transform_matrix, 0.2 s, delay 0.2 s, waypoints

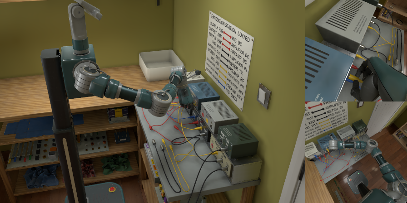R 616 -23 127, 30 36 -88, -4 -92 -39, 0, tips 17 36 106, 18 57 108, 6 46 63, -10 43 56, -22 42 51. Base. Camera 72 -1411 1031, 19 84 -51, 97 -23 -1
matrix: 0.952 -0.035 0.305 0.616 -0.148 -0.922 0.357 -0.023 0.268 -0.385 -0.883 0.127; gripper: 0.000; thumb: 0.017 0.036 0.106; index: 0.018 0.057 0.108; middle: 0.006 0.046 0.063; ring: -0.010 0.043 0.056; little: -0.022 0.042 0.051
base: 0.000 0.000 0.000

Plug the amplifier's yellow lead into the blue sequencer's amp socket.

matrix: 0.940 -0.094 0.329 0.627 -0.209 -0.919 0.334 -0.023 0.271 -0.382 -0.883 0.128; gripper: 0.001; thumb: 0.021 0.058 0.091; index: 0.024 0.036 0.093; little: -0.021 0.042 0.051
base: 0.000 0.000 0.001
